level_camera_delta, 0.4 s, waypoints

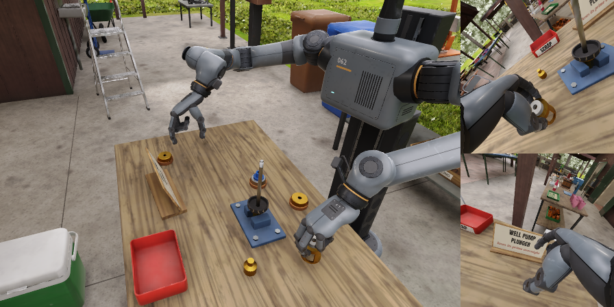R -128 472 753, 12 95 -28, -97 5 -23, 46, tips 16 4 123, 27 90 125, 6 44 75, -13 40 66. L 199 559 427, 1 100 1, 88 -1 47, 38, tips 16 -20 123, 26 -75 125, 6 -74 124, -14 -42 56. Base. Camera 625, 0 58 82, 100 -1 0

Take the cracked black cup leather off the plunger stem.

R619510404499496500501t500500500i500500500m500500499r500500499 L500499500500500500485t503476494i500511498m499513496r500500500 B500500500
